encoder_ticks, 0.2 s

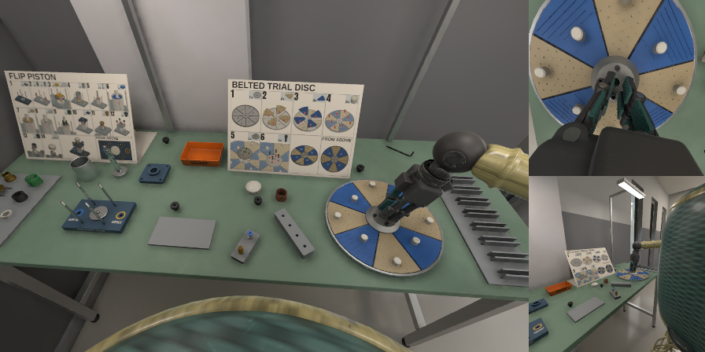R joints 90 61 87 124 -85 -76 -32, 598 -199 59, -2 22 -97, 100 8 0, 16. Torso joints 613. Base. Head 17 47. Camera 127 22 611, 66 20 -73, 29 -96 0
3072,2746,3034,3463,1080,1179,1681,16,613,0,0,2048,2237,2580

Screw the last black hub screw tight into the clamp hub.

3069,2731,3038,3442,1125,1135,1400,16,613,0,0,2048,2237,2579
